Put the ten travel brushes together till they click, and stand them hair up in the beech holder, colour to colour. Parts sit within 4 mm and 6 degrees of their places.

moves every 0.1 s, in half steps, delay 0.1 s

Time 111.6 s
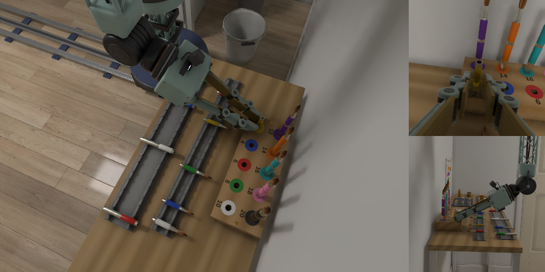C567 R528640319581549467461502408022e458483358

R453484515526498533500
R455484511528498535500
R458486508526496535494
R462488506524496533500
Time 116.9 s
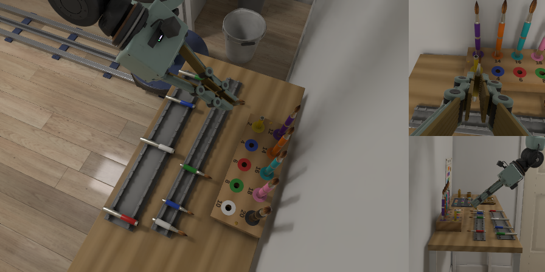C567 R512623323574562476460512409009e448455376

R540484492476504461500
R541488490476502461500
R541492490476502461500
R539496490476500461500
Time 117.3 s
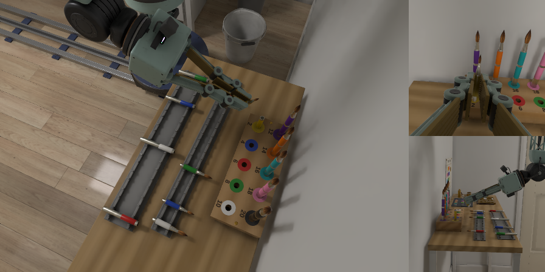C567 R520620321586538466461507408009e447468366

R539500490476500459500
R536506490476500459500
R530512492478500459500
R520516497482502465500
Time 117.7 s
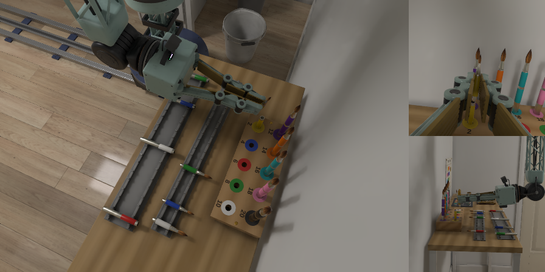C567 R528620319592510462462501408009e450490353

R514520499486502471500
R508514502491500480500
hold
hold
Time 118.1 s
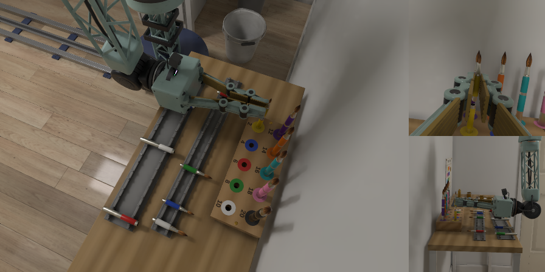C567 R530623318592491462462500408009e453512345

hold
R502504500
R502508500
R502512500
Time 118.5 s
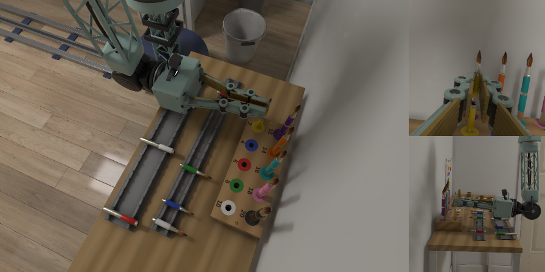C567 R531624318592491462462500408009e453513345

R500512502
R500512502
R500514500
R500514498
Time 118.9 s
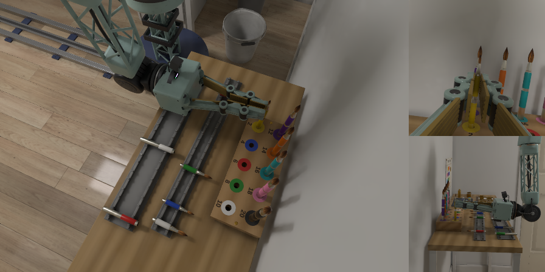C567 R531626318592491462462500408009e453515344

R500516500
hold
hold
R502508500
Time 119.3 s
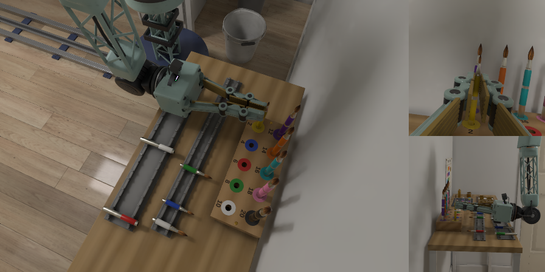C567 R530627318592490462462500408009e453518343

hold
hold
R500502500
R500496500
R500492500
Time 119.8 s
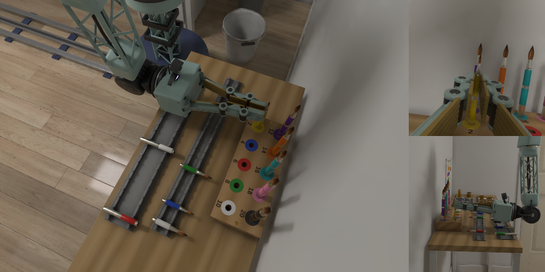C567 R531627318592491462462500408009e453518344

R500490500
hold
hold
hold
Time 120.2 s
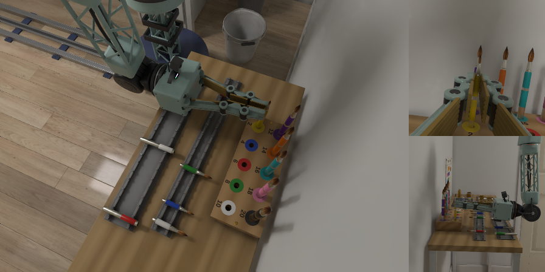C567 R531626318592491462462500408009e453515344

R500506500
R500510500500500500512
R500508500
hold
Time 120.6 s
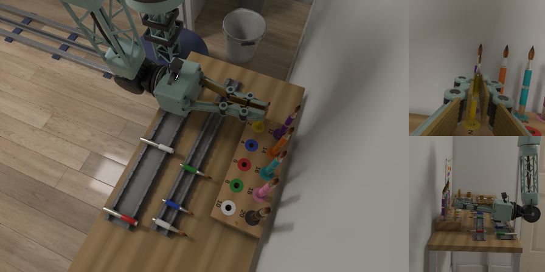C567 R531627318592491462462500408009e453516344

hold
R498500500500500502500
R488498505505500510500
R474494509509500520500
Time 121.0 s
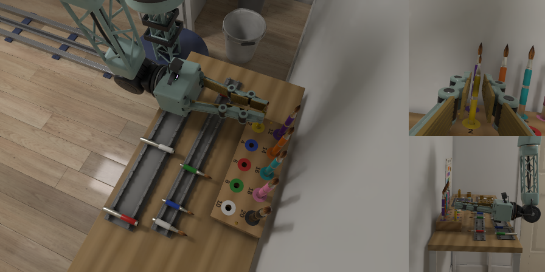C567 R530627318592492462462500408021e453517344

R467490516512500529500
R465490516514500537500
R463488516516498541500
R461488516518498541500
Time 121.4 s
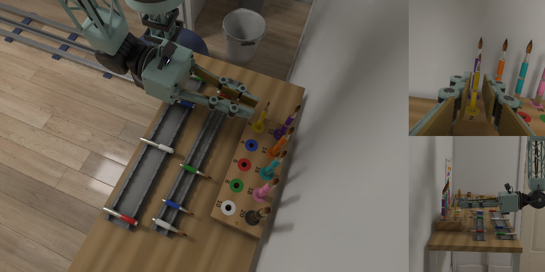C567 R524626321591514461461500408021e447499349

R461492516518498541500
R463492518516498541500
R463492516516498541500
R463494516518498543500
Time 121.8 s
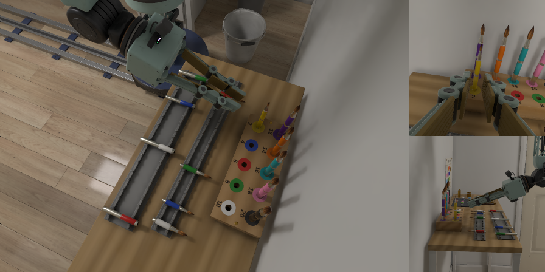C567 R515624325584542465461500408021e444473362

R465496516518500543500
R465498516518500543500
R465502516518500543500
R463502516516500543500
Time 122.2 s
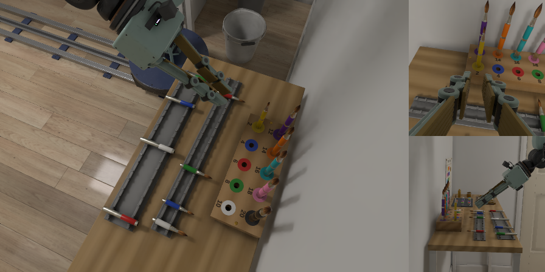C567 R507623329569567472462500408021e447454377

R465504518516500543500
R465506516516500541500
R470508510514500537500
R476508507512500531500
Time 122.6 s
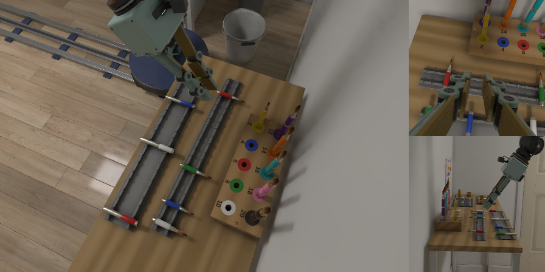C567 R500624332548585480462500408021e453442388

R480508509512500527500
R482508509509500526500
R486508507507500522500
R488508505507500522500
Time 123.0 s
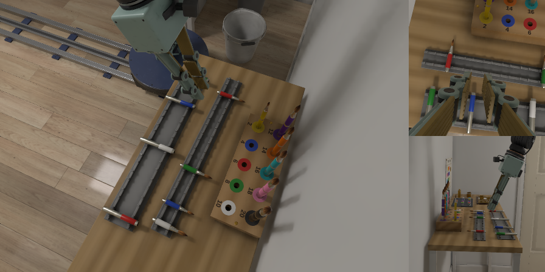C567 R495626334533594487462500408021e459439393

R486510505509500520500
R488510507509500520500
R486510507507500520500
R488510507507500520500
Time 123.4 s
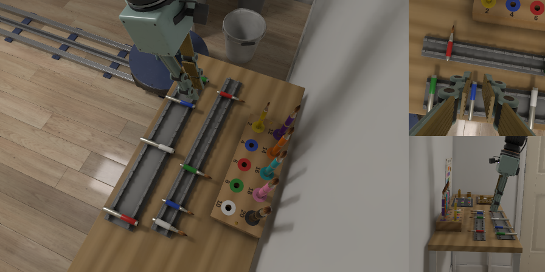C567 R492627335520598492462501408021e464439393

R488512507507500520500
R488514507507500522500
R486516509509500526500
R484516509512500529500
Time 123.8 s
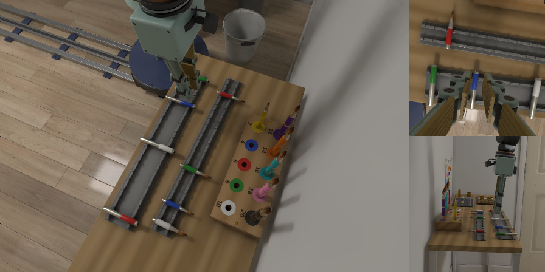C567 R490630336507600498462500408021e469441393

R484520507514500533500
R484524509514500537500
R486528507514500541500
R490528507516498541500
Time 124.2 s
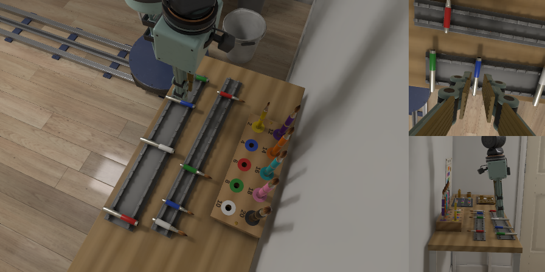C567 R486634338484598507461501408021e478447389

R496524504514498535500
R500522502510500530500
R500516502505500520500
hold
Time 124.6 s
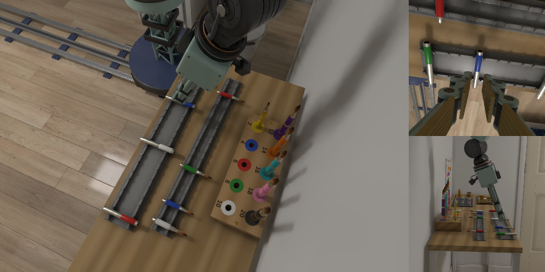C567 R486638338463591516461500408021e491459382

hold
hold
hold
hold
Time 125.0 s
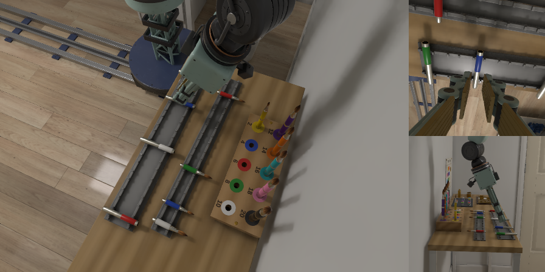C567 R486639338461591516462500408021e494462381

R500516502
R500532500
R500538500
R500532500
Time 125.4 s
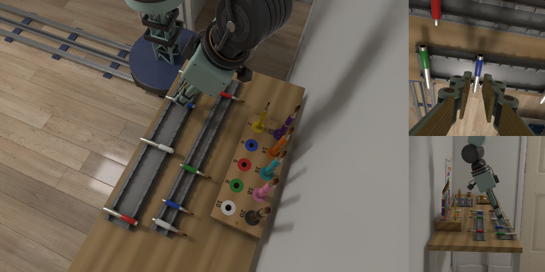C567 R486644338461590516462500408021e494464380

R500522500
R500514500
R500506500
hold
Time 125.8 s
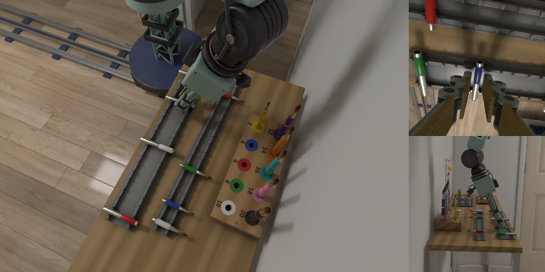C567 R486648339461590516462500408021e496468377

hold
R500498502500500500479
hold
R500500500
hold
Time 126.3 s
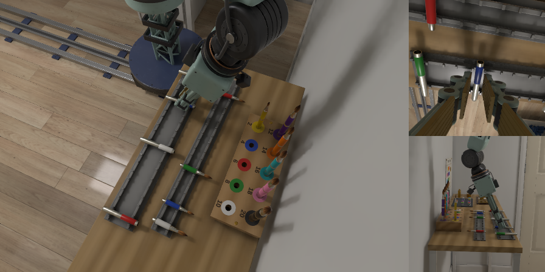C567 R486648339461591516462500408017e496468378

hold
hold
R500498500500500498500
R500488498500500496500
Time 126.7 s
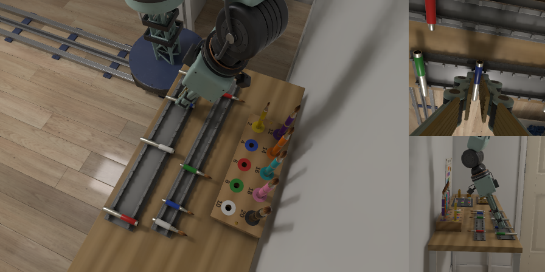C567 R486648339461591516462500408010e496468377

R502474496497500490500
R507460490491500478500
R513452483486500467500
R521452477486500461500
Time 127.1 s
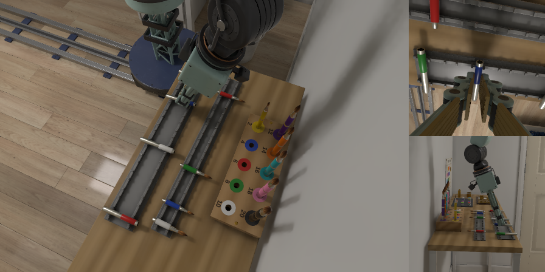C567 R486643337467593513462500407010e491461381

R526456470486502459500
R532462466486502461500
R534466464486500461500
R536474462486500465500
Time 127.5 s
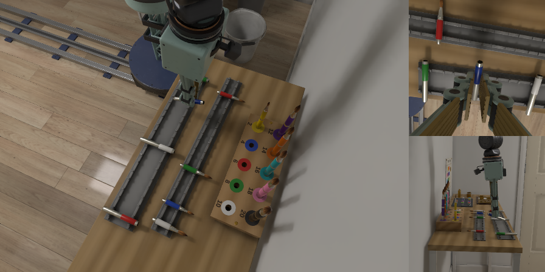C567 R492634332493600503462500408010e479448388

R534480466488500469500
R532482466488500471500
R532482468490500472500
R532486470490500472500
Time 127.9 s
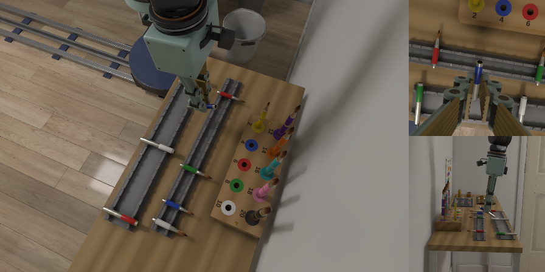C567 R499629325514599494462500408010e471445389

R533488472491500474500
R533490472489500475500
R533490472489500475500
R533492472488500473500
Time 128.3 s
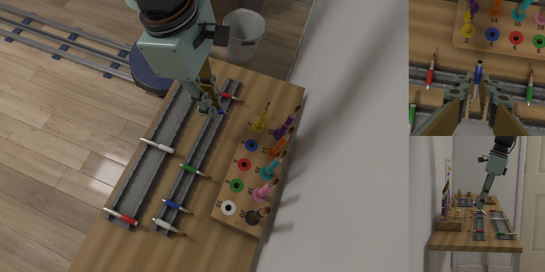C567 R505626320530595488462500408010e467445388

R536492472490500472500
R538492470488500471500
R540494470486500467500
R542496470484500463500
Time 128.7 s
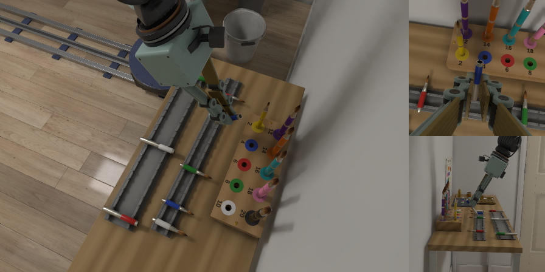C567 R513625314546587482462500408010e463447385

R544498467484500461500
R538502472484502459500
R533504476482502457500
R523508483482500457500
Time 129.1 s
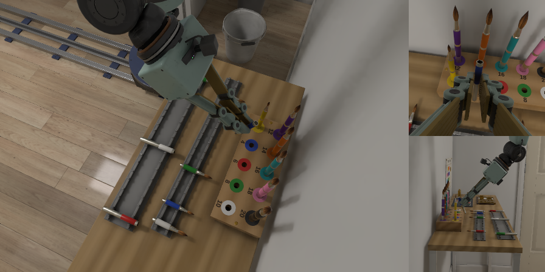C567 R522625308565571473462500408010e460456376

R515514487482500457500
R508516494486500465500
R504516496491500474500
R500512498495500486500
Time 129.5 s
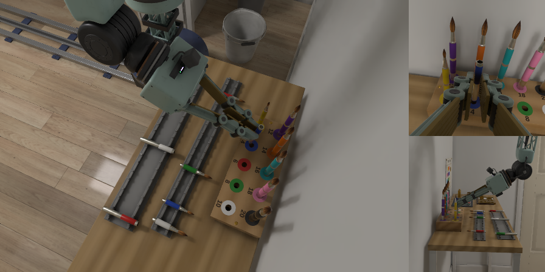C567 R525627305581548466461500408010e454472364

hold
R502502502
hold
hold
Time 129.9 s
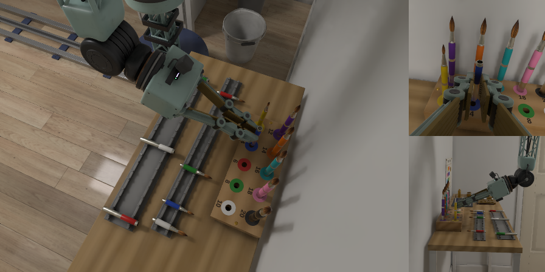C567 R525628305584542465461500408010e452477360

hold
R498506500
R498514502
R498524502
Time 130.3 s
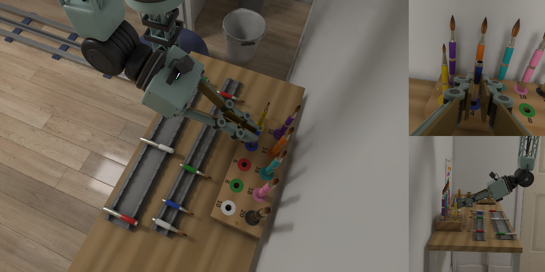C567 R525629305583543465461500408010e453477360

R500530500
R500534500
R500534500
R500528500
